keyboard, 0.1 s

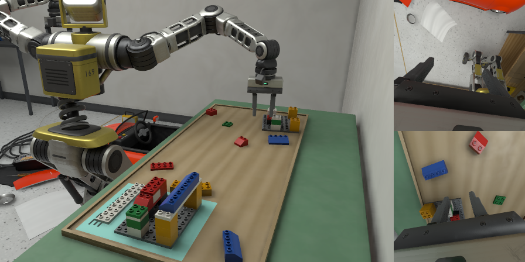R 223 362 1079, 1 100 0, -99 1 15, 44. L -633 199 1604, 0 100 0, 92 0 -38, 110. Base. Camera 1272, 0 37 93, 100 0 0

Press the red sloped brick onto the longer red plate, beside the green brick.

R> a13 f2 s13 e8
